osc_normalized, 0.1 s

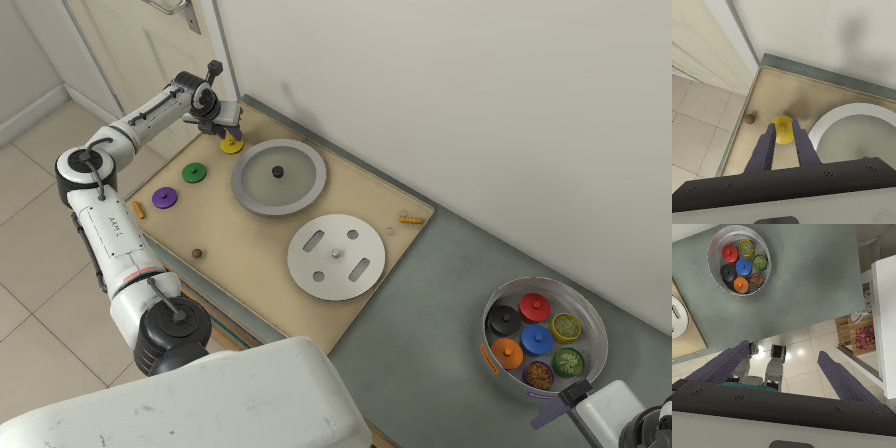R 416 -144 1155, 0 0 -100, 0 -100 0, 128. L 296 819 851, 24 30 -92, 78 -62 0, 30. Base. Camera 155 -80 1808, 22 48 -85, 89 -46 -3

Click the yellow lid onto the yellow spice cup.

[0.000, 0.000, 0.000, 0.000, 0.000, 0.000, -1.00, 0.002, 0.005, 0.003, 0.000, 0.000, 0.000, 0.53, 0.000, 0.000, 0.000]
